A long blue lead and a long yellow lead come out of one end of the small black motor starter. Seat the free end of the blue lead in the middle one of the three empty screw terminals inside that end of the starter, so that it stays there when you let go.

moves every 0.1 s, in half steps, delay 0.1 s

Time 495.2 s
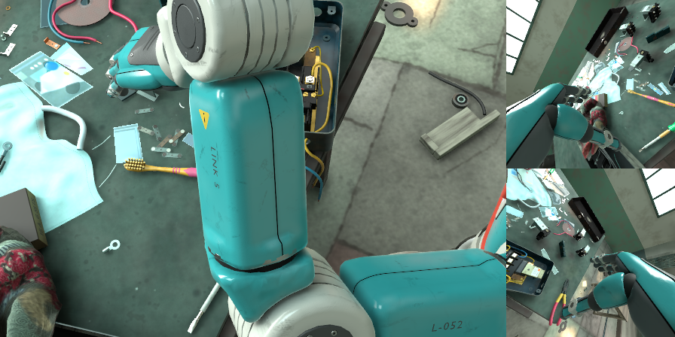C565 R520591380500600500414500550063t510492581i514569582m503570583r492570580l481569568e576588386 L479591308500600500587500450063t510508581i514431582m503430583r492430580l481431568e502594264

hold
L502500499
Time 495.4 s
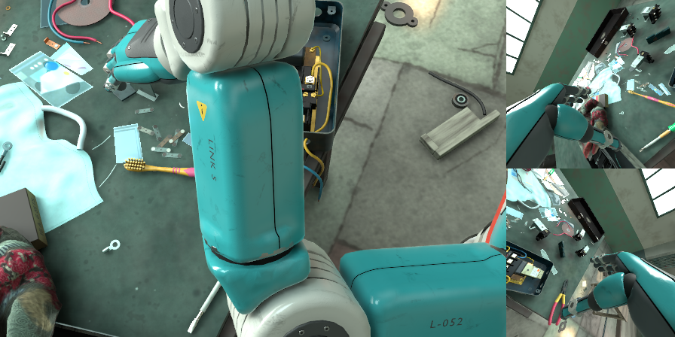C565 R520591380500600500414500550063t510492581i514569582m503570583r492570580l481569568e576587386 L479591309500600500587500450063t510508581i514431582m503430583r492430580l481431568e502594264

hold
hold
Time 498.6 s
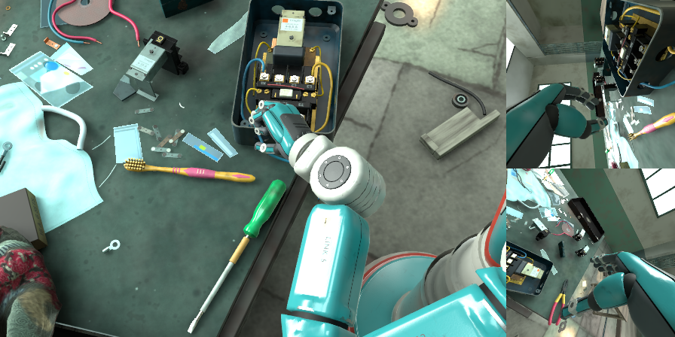C565 R520591380500600500414500550063t510492581i514569582m503570583r492570580l481569568e576587386 L495652328432570522500529404018t509483582i515456582m504455583r494474544l486474539e510630250

L546550493498528525500
L555548488498526525500
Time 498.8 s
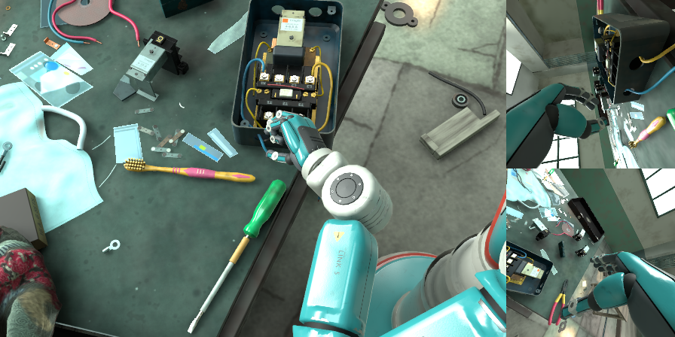C565 R520591380500600500414500550063t510492581i514569582m503570583r492570580l481569568e576587386 L500658328429564528487527405018t509483582i515456582m504455583r494474544l486474539e513633248

L562544488496526527500
L562542488496526527500e522520489
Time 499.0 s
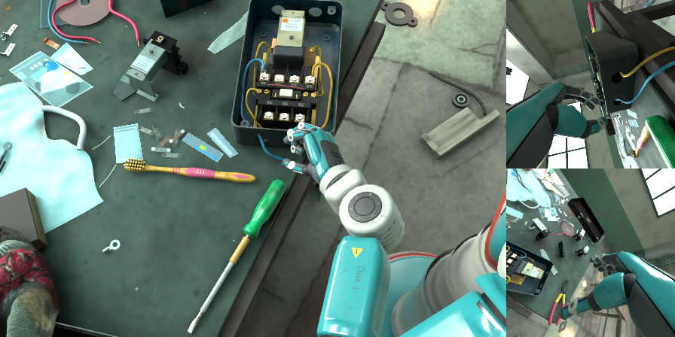C565 R520591380500600500414500550063t510492581i514569582m503570583r492570580l481569568e576587386 L504661327426559533479525406018t509483582i515456582m504455583r494474544l486474539e515634247

L550544488498526525500
L535546486498526525500
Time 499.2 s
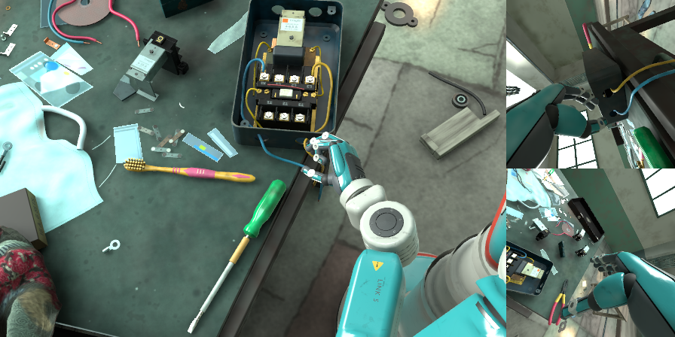C565 R520591380500600500414500550063t510492581i514569582m503570583r492570580l481569568e576587386 L512667326424551541464520409018t509483582i515456582m504455583r494474544l486474539e519638245

L527548486496526527500
L523550484496526527500
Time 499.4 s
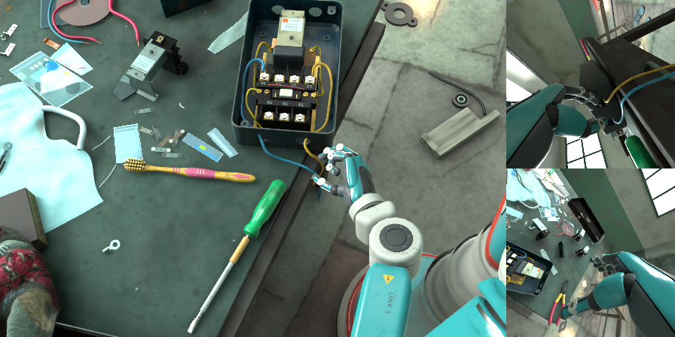C565 R520591380500600500414500550063t510492581i514569582m503570583r492570580l481569568e576587386 L515672324424544548454515412018t509483582i515456582m504455583r494474544l486474539e521639244

L520552483495526525500
L519552485495526525500
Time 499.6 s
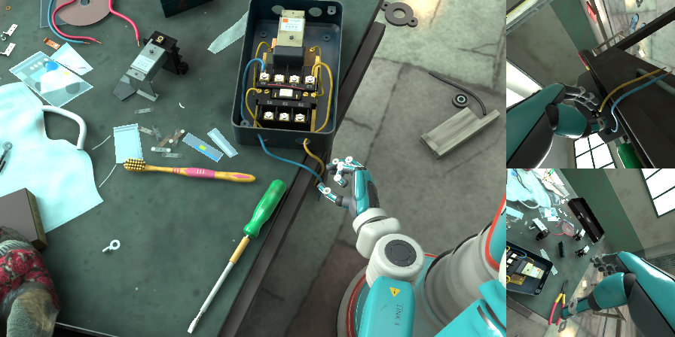C565 R520591380500600500414500550063t510492581i514569582m503570583r492570580l481569568e576587386 L517678323425538554445509417018t509483582i515456582m504455583r494474544l486474539e523640243

L513546487497522521500
L508534491497518515500
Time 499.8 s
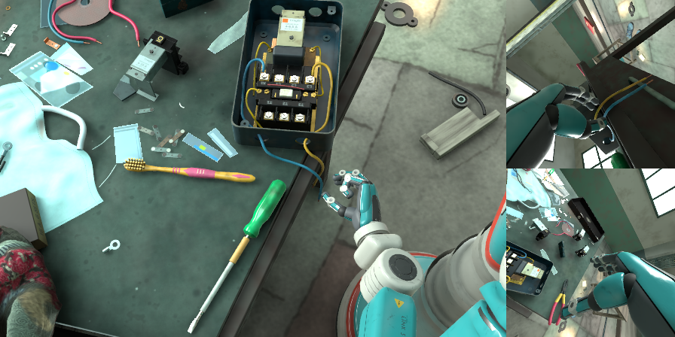C565 R520591380500600500414500550063t510492581i514569582m503570583r492570580l481569568e576587386 L518682322427534559439504421018t509483582i515456582m504455583r494474544l486474539e524641243

L506518495
hold
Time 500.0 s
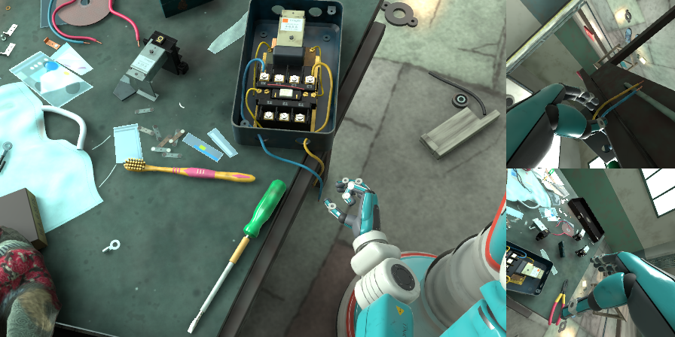C565 R520591380500600500414500550063t510492581i514569582m503570583r492570580l481569568e576587386 L519685321429531563434500425018t509483582i515456582m504455583r494474544l486474539e524642243

hold
hold
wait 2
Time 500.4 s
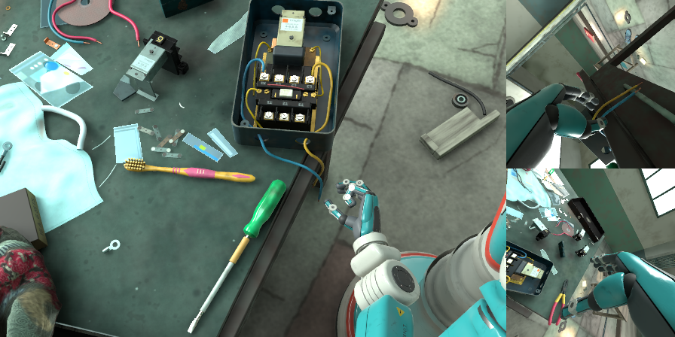C565 R520591380500600500414500550063t510492581i514569582m503570583r492570580l481569568e576587386 L519685321429531563434500425018t509483582i515456582m504455583r494474544l486474539e524642243

hold
L502496499
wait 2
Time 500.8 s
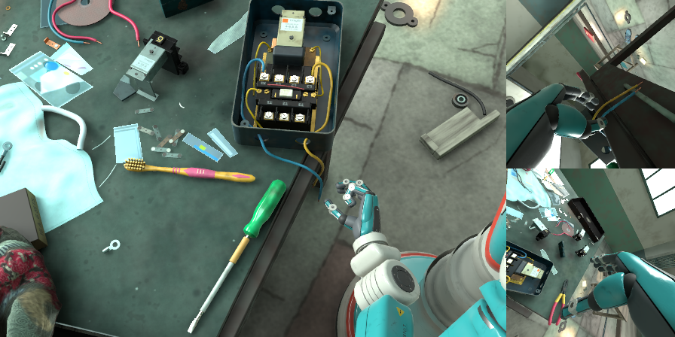C565 R520591380500600500414500550063t510492581i514569582m503570583r492570580l481569568e576587386 L519685321429531563434500425018t509483582i515456582m504455583r494474544l486474539e524642243

hold
L496500508
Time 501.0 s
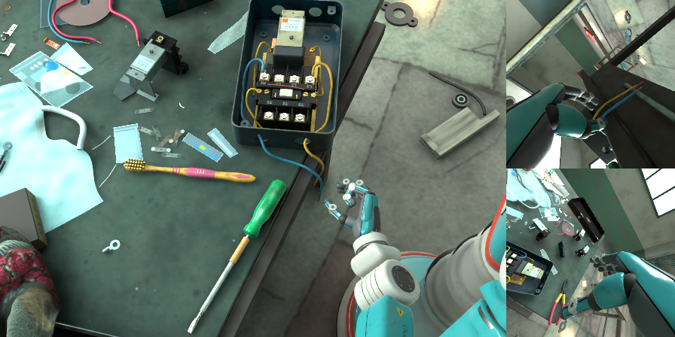C565 R520591380500600500414500550063t510492581i514569582m503570583r492570580l481569568e576587386 L519685321429531563434500425018t509483582i515456582m504455583r494474544l486474539e524642243

L490500516501502502500
L485502520
